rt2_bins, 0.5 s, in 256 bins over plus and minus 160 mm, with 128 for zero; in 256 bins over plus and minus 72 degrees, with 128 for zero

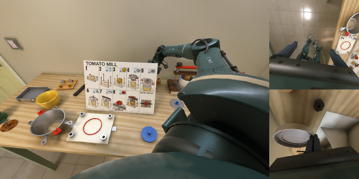R 464 -554 100, 20 44 -87, -92 39 -2, 3. L 334 235 318, -1 0 -100, 50 -87 0, 110. Base. Head -45 42. Camera 88 -59 546, 52 -52 -67, -71 -71 0

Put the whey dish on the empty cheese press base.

0 139 146 189 126 124 146 254 128 128 128 128 128 128 0 128 128 128 128 128
